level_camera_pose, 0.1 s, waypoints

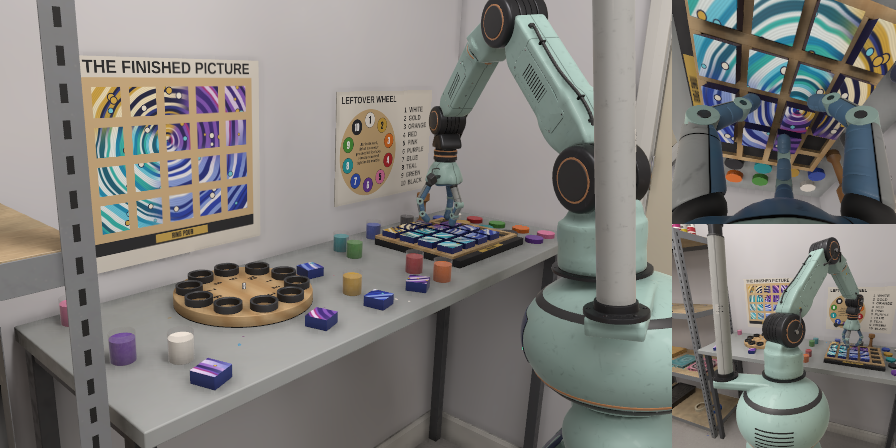R 286 372 1521, 1 100 -1, -50 2 87, 61, tips 0 -39 146, 33 20 146, -34 19 146. Base. Camera 1297, 1 25 97, 100 -2 0
R571593630501600499450502587061t500500500i500500500m500500500 B500500500

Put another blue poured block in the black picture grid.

R567593623501600498434502575061
